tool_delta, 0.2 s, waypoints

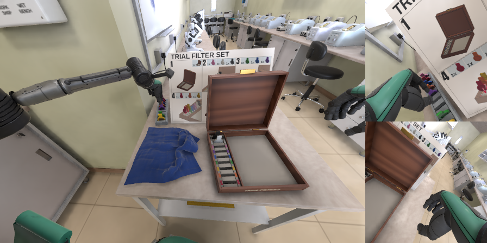R 404 244 235, 0 100 1, 4 -1 100, 40, tips 15 19 124, 21 74 125, 4 74 125, -12 75 122, -28 77 109. L -132 326 522, 3 100 4, -3 4 -100, 2, tips 15 -34 125, 16 -59 126, 7 -44 74, -10 -40 66, -21 -39 59. Base. Head 17 31. Camera 424, -4 67 74, 100 6 0

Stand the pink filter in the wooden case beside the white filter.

R500500500500500500501t500500500i500500500m500500500r500500500l500500500 L485420505501499497501t500501500i500500500m500500499r500500500l500499499 B500500500 E500500
